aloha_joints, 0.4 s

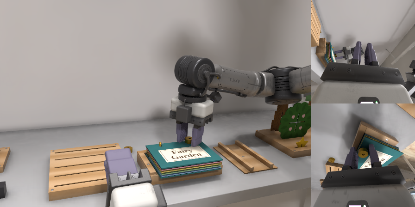R joints 56 38 -64 113 -113 103 158, 462 -159 64, -1 1 -100, -100 4 1, 31. L joints -5 31 -24 124 28 11 88, 434 145 135, 73 -53 42, -34 25 91, 13. Torso joints 361. Base. Camera 181 430 343, 53 -80 -28, -83 -56 4
[-0.089, 0.547, -0.415, 2.169, 0.496, 0.193, 1.542, 0.14, 0.979, 0.657, -1.115, 1.966, -1.967, 1.796, 2.766, 0.33, 0.361, 0.000, 0.000, 0.000]

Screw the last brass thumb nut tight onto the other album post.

[-0.090, 0.547, -0.415, 2.169, 0.496, 0.193, 1.542, 0.14, 1.061, 0.681, -1.222, 1.969, -1.928, 1.733, 1.887, 0.34, 0.362, 0.000, 0.000, 0.000]
